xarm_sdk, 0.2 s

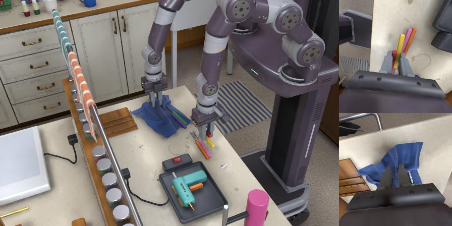R 476 -130 825, 0 2 -100, -100 -2 0, 20. L 382 149 848, 0 0 -100, 99 11 0, 21. Base. Camera 823 1033 1780, -25 -72 -64, -93 36 -4
right.set_servo_cartesian([476.4, -130.3, 825.3, -179.8, 1.3, -89.0])
right.set_gripper_position(181)
left.set_servo_cartesian([382.3, 149.1, 847.9, -179.7, 0.1, 96.1])
left.set_gripper_position(190)
base.move(0.0, 0.0, 0.0)

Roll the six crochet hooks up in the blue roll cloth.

right.set_servo_cartesian([477.3, -134.3, 839.4, -180.0, 0.7, -89.0])
left.set_servo_cartesian([360.4, 169.3, 847.0, -179.6, -0.1, 94.1])
left.set_gripper_position(144)
base.move(0.0, 0.1, 0.0)
